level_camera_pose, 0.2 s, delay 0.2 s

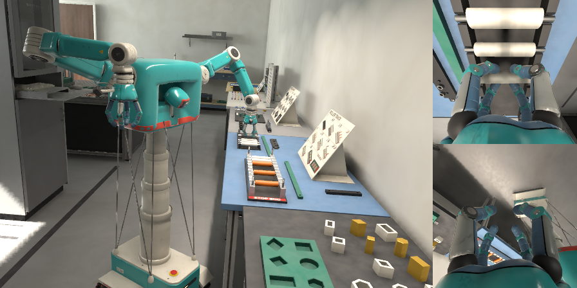R -278 255 1075, 0 100 -1, -2 1 100, 42, tips 0 -28 123, 28 0 123, 0 27 123, -28 0 123. L 228 510 2030, 0 100 0, -74 0 -67, 28, tips 0 21 122, 21 0 122, 0 -20 122, -21 0 122. Base. Camera 559, 2 27 96, 100 -6 0
R430564519500600499498501600042t500500500i500500500m500500500r500500500 L557627758500600500426500433028t500500500i500500500m500500500r500500500 B500500500

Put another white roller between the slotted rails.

L557608749500600500426500433013t500488494i482500491m500518491r517500492
